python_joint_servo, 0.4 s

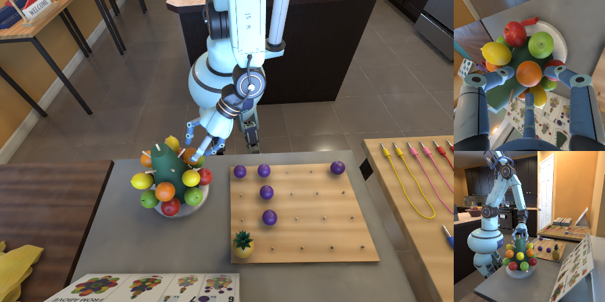R joints 5 20 140 -85 39 42, 312 -189 920, 7 -65 -76, 84 45 -31, 59, tips 0 -37 146, 32 19 147, -32 19 147. Torso joints 278. Base. Camera 721 -166 1426, -60 10 -80, 25 97 -7
arm.servo_j([0.085, 0.342, 2.438, -1.492, 0.683, 0.726])
arm.gripper.move(0.059)
arm.move_thumb(0.000, -0.037, 0.146)
arm.move_index(0.032, 0.019, 0.147)
arm.move_middle(-0.032, 0.019, 0.147)
torso.move(0.278)
base.move(0.000, 0.000, 0.000)

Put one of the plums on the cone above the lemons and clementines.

arm.servo_j([-0.033, 0.275, 2.427, -1.251, 0.627, 0.651])
arm.move_thumb(0.000, -0.038, 0.146)
arm.move_index(0.033, 0.019, 0.147)
arm.move_middle(-0.032, 0.019, 0.146)
